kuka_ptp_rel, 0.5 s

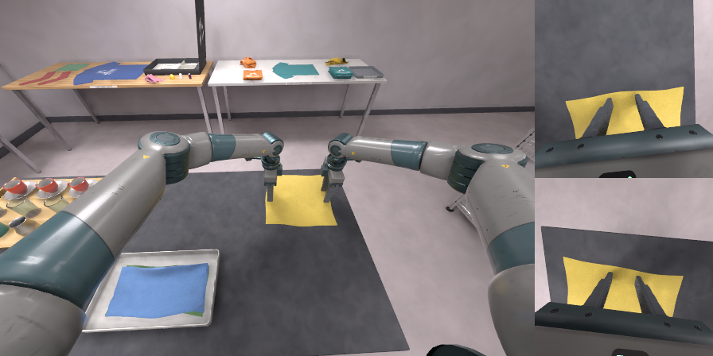R joints 78 39 -100 81 -97 71 -42, 672 -285 21, 0 0 -100, -100 7 0, 52. L joints 81 0 -107 58 -89 70 -35, 689 -45 21, 0 0 -100, 100 -7 0, 52. Torso joints 805. Base. Camera 139 -6 682, 70 -3 -72, -5 -100 0

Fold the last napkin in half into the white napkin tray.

R: PTP_REL {A1 -0.45, A2 -0.26, A3 -0.06, A4 -0.50, A5 -0.19, A6 -0.40, A7 -0.15}
L: PTP_REL {A1 -0.43, A2 -0.35, A3 -0.06, A4 -0.79, A5 -0.10, A6 -0.20, A7 -0.36}
